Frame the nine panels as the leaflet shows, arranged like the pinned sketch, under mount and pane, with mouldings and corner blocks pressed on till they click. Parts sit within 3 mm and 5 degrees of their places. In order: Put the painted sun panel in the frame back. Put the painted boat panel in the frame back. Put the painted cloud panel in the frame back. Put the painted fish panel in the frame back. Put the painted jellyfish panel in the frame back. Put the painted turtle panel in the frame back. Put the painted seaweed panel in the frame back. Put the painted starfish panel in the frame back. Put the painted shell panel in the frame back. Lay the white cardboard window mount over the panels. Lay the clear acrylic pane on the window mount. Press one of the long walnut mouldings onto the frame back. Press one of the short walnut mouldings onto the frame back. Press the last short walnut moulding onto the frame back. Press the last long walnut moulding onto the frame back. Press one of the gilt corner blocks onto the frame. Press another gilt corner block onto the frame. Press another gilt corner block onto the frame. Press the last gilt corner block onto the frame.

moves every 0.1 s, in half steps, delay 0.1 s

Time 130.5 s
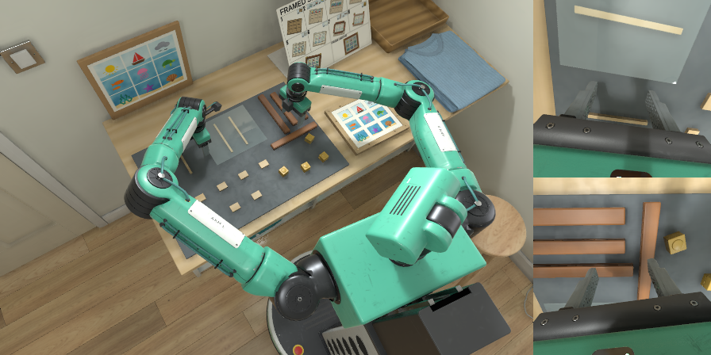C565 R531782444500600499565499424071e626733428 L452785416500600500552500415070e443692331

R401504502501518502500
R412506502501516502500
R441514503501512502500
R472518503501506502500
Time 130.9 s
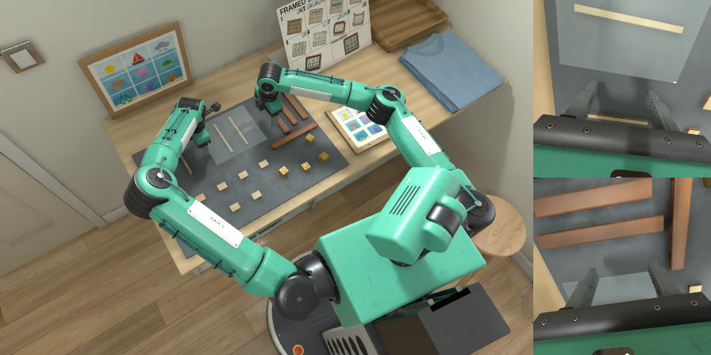C565 R510783444500600499554499416071e602732422 L452785416500600500552500415070e443692331

R494514501
hold
hold
hold
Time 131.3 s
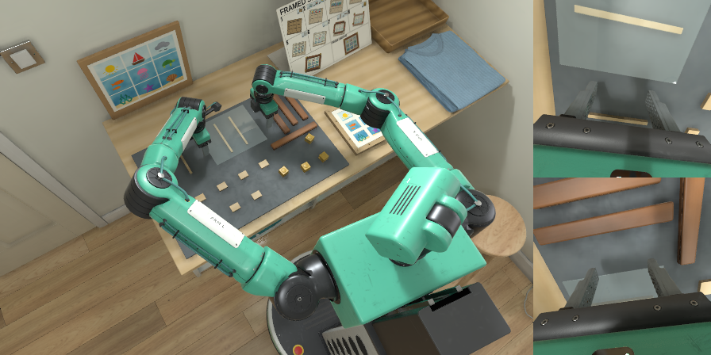C565 R508786445500600500553500415071e598733420 L452785416500600500552500415070e443692331

hold
hold
R504496500 L504496500
R505496501 L506494499
hold
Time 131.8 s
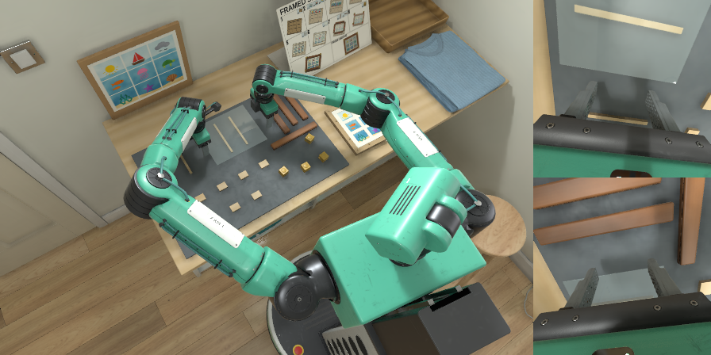C565 R508786445500600500553500415071e598733420 L452785416500600500553500415070e443692331

hold
hold
R500504493 L508502490
R497512488 L516506483
R496522489 L518516480
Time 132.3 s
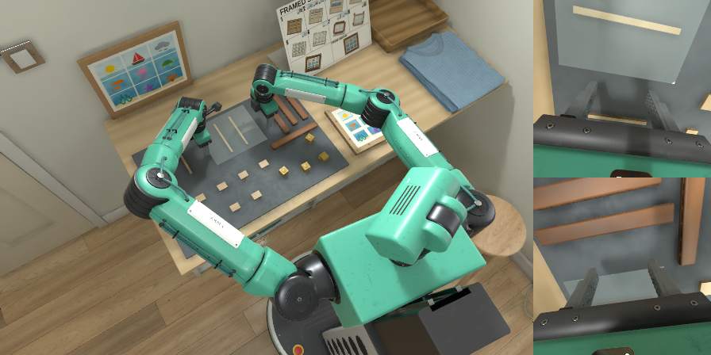C565 R508786445500600500553500415071e598733420 L453785415500600500553500415070e443691330

R497530490 L518526480
R499528494 L512528486
R501518497 L507518496
R502506499 L504508500
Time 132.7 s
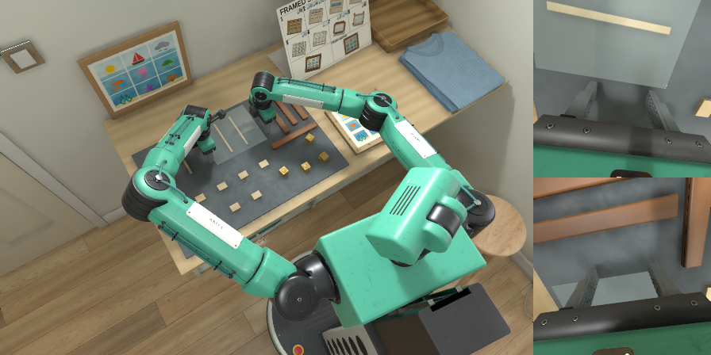C565 R506793443500600500553500415071e597737419 L456790411500600500553500415070e442692329

R498500497 L505500501
R497498495499500503500 L508498502502500499500
R496498493 L509498504
R496498493498500504500 L509498504502500496500
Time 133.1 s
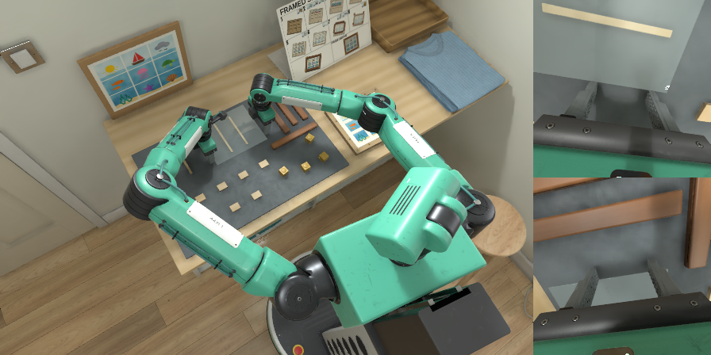C565 R506794442499600499553500415071e596737419 L456792412501600501553500415070e443693330

R493498492 L512496504
hold
hold
R494488490e493494497 L512488504
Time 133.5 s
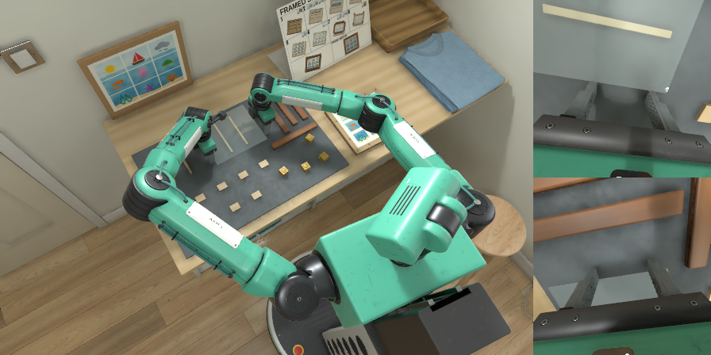C565 R506794443499600499553500415071e596738419 L457792412501600501553500415070e442693330

R496478489e497488499 L514478501
R504470484498496504500e508488505 L526468489502496496500
R514466477498492504500 L543464474502492496500
R524472469498488504500 L556470461503488498500
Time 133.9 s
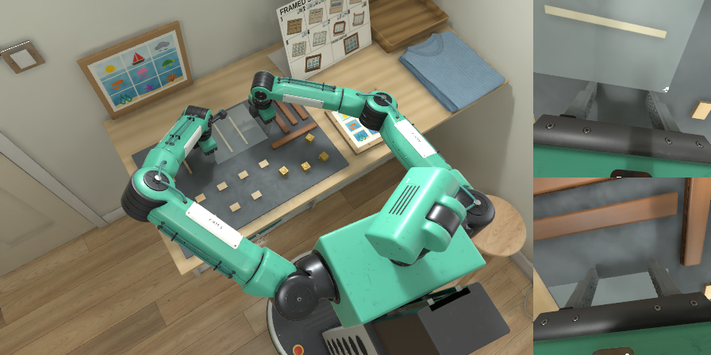C565 R506791442499600499554500416071e598735420 L458788411501600501554500416070e442691328

R528482465498484504500 L565482454502484499500
R531490463498484504500 L568490450501484497500
R530496461498484504500 L569492451502484496500
R530498461498482504500 L569494451502484496500
